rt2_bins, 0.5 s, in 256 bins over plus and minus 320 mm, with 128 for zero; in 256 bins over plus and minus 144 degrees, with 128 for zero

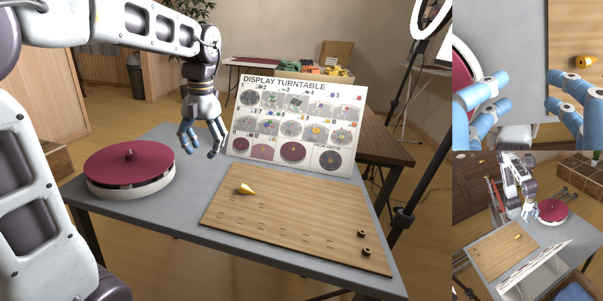R 659 24 886, 3 -2 -100, 23 -97 3, 41, tips 19 -29 147, 18 29 147, -18 28 146, -18 -28 146. Base. Camera 246 -306 1168, 75 47 -48, 55 -83 5

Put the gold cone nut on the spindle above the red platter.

0 134 108 123 129 128 98 172 128 128 128 128 128 128 128 128 128 128 128 128 128 128 128
